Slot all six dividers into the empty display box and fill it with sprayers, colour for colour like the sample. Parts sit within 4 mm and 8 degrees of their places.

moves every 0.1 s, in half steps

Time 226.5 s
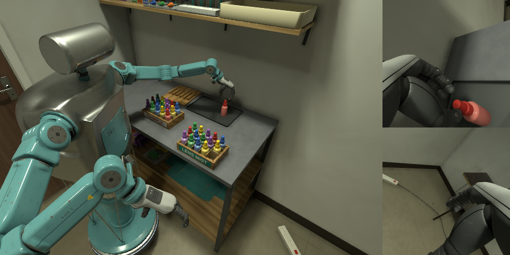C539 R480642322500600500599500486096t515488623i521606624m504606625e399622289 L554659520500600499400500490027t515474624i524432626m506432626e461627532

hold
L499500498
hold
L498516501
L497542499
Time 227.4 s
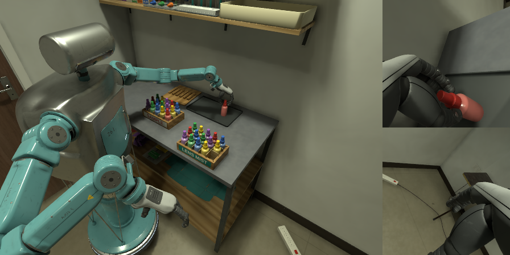C539 R480642322500600500599500486096t515488623i521606624m504606625e399622289 L554670520500600501400500490027t515474624i524432626m506432626e459631532

hold
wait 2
L499502498t500496500i500505500m501505500
hold
L500502500t500496500i500506500m500506500
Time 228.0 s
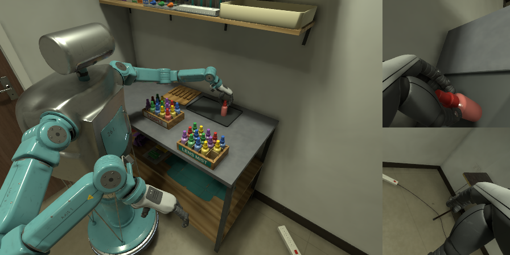C539 R480642322500600500599500486096t515488623i521606624m504606625e399622289 L554670519500600501400500490021t515471624i524436626m507436626e459631532

Lt500496500i500505500m500505500
Lt500496499i500503499m500503499
Lt501487496i499505498m500505497
Lt502479493i498509496m499508495
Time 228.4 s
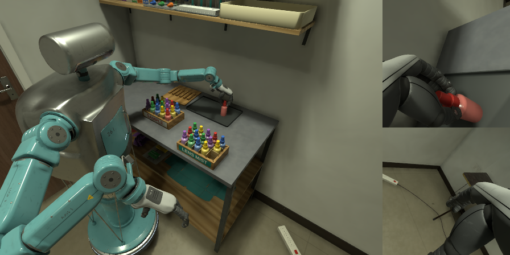C539 R480642322500600500599500486096t515488623i521606624m504606625e399622289 L554670520500600501400500490017t515470624i524438625m507438626e459631532

L500496500m499509496
L500476500t502479493i498511497m499511496
L499450498
L497418492499502498500
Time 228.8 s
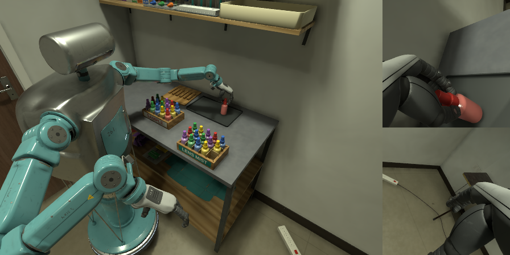C539 R480642323500600500599500486096t515488623i521606624m504606625e399622289 L554666519500600501400500490016t515469624i523438626m506438625e459629532

L495398480500504500500
L489396455500512500500e516462499
L480408430500520500500t502481494m500509496
L473428406500530500500
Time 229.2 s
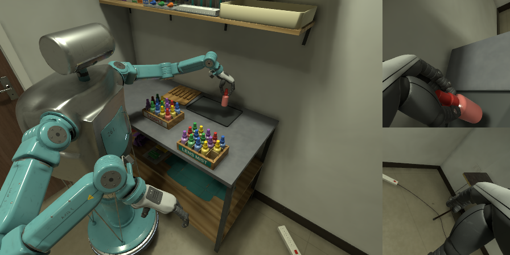C539 R480642322500600500599500486096t515488623i521606624m504606625e399622289 L551645511501600501400501499016t515469624i523439626m506439625e462623532

L468448388500540500500t502482494i499509496
L465468378500550500500m500508496
L464480374499556498500t502483494i499509497
L464490374497560499500t502482494
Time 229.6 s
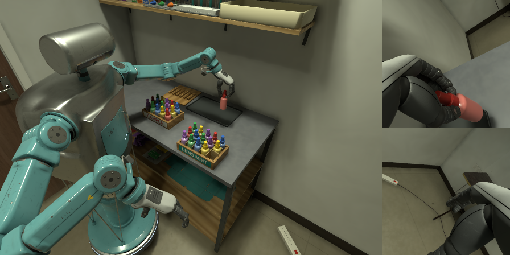C539 R480642322500600500599500486096t515488623i521606624m504606625e399622289 L544637486502600501405501532016t515469624i524439625m506438625e467622528

L464496374497562499500t502481493m499509496
L463500372497564499500i498510497m499510496
L463500372499564498500
L464500374499562498500
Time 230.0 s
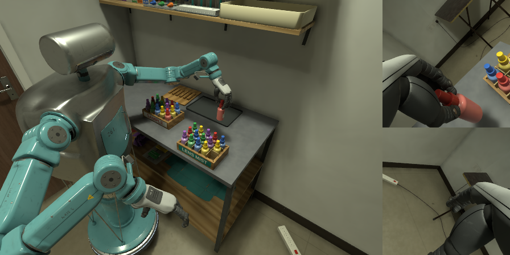C539 R480642323500600500599500486096t515488623i521606624m504606625e399622289 L537637459503600499430502571015t515468624i524438625m506438625e473625518

L464500374497560499500
L464500374498556501500
L464500377498552501500e529492421
L467502386497542499500e523490427
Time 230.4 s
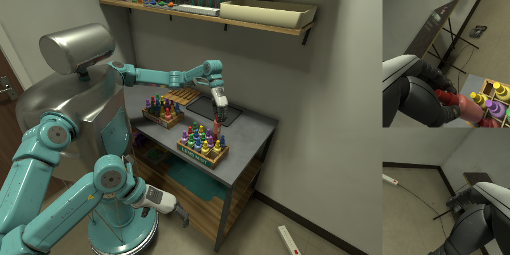C539 R480642322500600500599500486096t515488623i521606624m504606625e399622289 L529637432502600497465503593015t515468624i524438626m506438625e480624502

L472502402497530499500
L479504433499518498500
L487504461500510500500
L495502484i497511496
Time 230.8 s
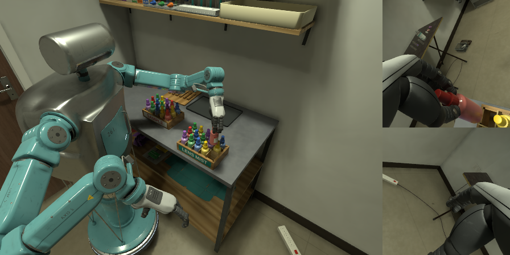C539 R480642322500600500599500486096t515488623i521606624m504606625e399622289 L525638417502600497480504598015t515468624i524438626m506438625e482623491

hold
hold
L501520502497500499500
L501542502t502480493
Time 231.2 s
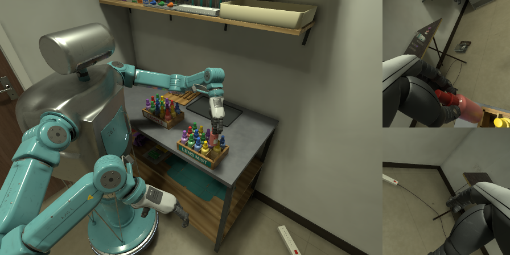C539 R480642322500600500599500486096t515488623i521606624m504606625e399622289 L525639416502600496480504598015t515469624i523438625m506439625e482624491

L501562502499500498500
L500570500499500498500
L500562500
L500548500
